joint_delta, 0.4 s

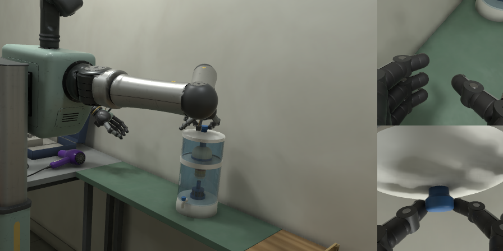R joints 100 84 -90 127 -52 -2 12, 551 -289 1152, 61 38 -70, -53 84 0, 25, tips 0 -22 145, 23 87 141, 0 20 146, -23 78 145. L joints 22 57 -22 108 -58 3 142, 554 200 1004, 38 -71 -60, -88 -47 0, 25, tips 0 22 145, 23 -21 147, 0 -21 146, -23 -21 146. Torso joints 804. Camera -698 -1248 1506, 75 62 -22, 65 -75 9

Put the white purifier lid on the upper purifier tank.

R501499501500498501501506t500496500i500500500m500503500r500500500 L500500500500500500500501t500500500i500500500m500500500r500499500
